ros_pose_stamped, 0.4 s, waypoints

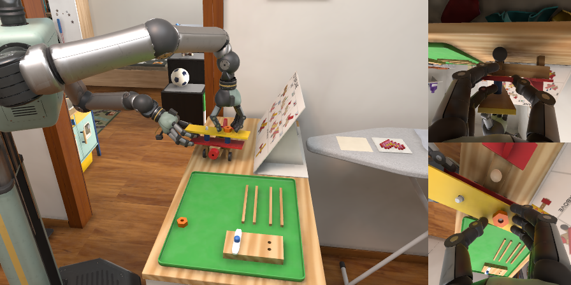R 659 -55 144, -1 -1 -100, 100 -4 -1, 43, tips 0 -30 145, 23 27 146, 0 31 147, -23 27 146. L 549 23 77, 70 -50 -51, 57 82 0, 48, tips 0 30 144, 23 -10 143, 0 -35 147, -23 -9 143. Base. Camera 289 -1081 659, 26 84 -47, 95 -30 -1
right_pose: {position: {x: 0.6595, y: -0.0552, z: 0.1444}, orientation: {x: -0.721, y: -0.693, z: 0.006, w: 0.001}}
right_gripper: {position: 0.0433}
right_thumb: {thumb_x: 0.0000, thumb_y: -0.0304, thumb_z: 0.1452}
right_index: {index_x: 0.0230, index_y: 0.0270, index_z: 0.1464}
right_middle: {middle_x: 0.0000, middle_y: 0.0306, middle_z: 0.1465}
right_ring: {ring_x: -0.0230, ring_y: 0.0273, ring_z: 0.1464}
left_pose: {position: {x: 0.5493, y: 0.0231, z: 0.0773}, orientation: {x: 0.261, y: 0.828, z: -0.151, w: 0.473}}
left_gripper: {position: 0.0477}
left_thumb: {thumb_x: 0.0000, thumb_y: 0.0299, thumb_z: 0.1445}
left_index: {index_x: 0.0230, index_y: -0.0099, index_z: 0.1434}
left_middle: {middle_x: 0.0000, middle_y: -0.0355, middle_z: 0.1474}
left_ring: {ring_x: -0.0230, ring_y: -0.0094, ring_z: 0.1430}
base: {forward: 0.0000, left: 0.0000, turn_left: 0.000}

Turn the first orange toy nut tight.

right_pose: {position: {x: 0.6592, y: -0.0559, z: 0.1444}, orientation: {x: -0.367, y: -0.930, z: 0.005, w: 0.003}}
right_gripper: {position: 0.0397}
right_thumb: {thumb_x: 0.0000, thumb_y: -0.0293, thumb_z: 0.1450}
right_index: {index_x: 0.0230, index_y: 0.0276, index_z: 0.1466}
right_middle: {middle_x: 0.0000, middle_y: 0.0284, middle_z: 0.1462}
right_ring: {ring_x: -0.0230, ring_y: 0.0278, ring_z: 0.1465}
left_pose: {position: {x: 0.5489, y: 0.0230, z: 0.0776}, orientation: {x: 0.262, y: 0.828, z: -0.151, w: 0.473}}
left_gripper: {position: 0.0329}
left_thumb: {thumb_x: 0.0000, thumb_y: 0.0123, thumb_z: 0.1394}
left_index: {index_x: 0.0230, index_y: -0.0106, index_z: 0.1435}
left_middle: {middle_x: 0.0000, middle_y: -0.0062, middle_z: 0.1387}
left_ring: {ring_x: -0.0230, ring_y: -0.0092, ring_z: 0.1429}
base: {forward: 0.0000, left: 0.0001, turn_left: 0.000}
